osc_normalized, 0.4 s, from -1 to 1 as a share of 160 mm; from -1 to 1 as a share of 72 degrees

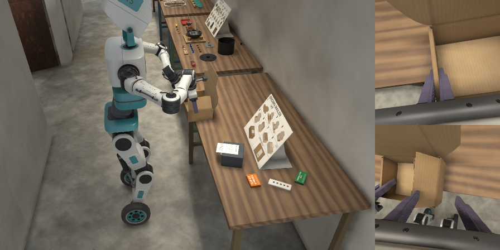R 413 -147 959, 19 29 -94, -3 -95 -30, 92. L 433 108 848, 55 -1 -84, 0 -100 1, 9. Base. Camera 87 -1776 2039, 14 79 -60, 98 -18 -1

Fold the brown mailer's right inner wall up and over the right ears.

[0.071, 0.213, -0.246, -0.190, -0.081, 0.012, -0.44, 0.000, 0.000, 0.000, 0.000, 0.000, 0.000, 1.00, 0.000, 0.000, 0.000]
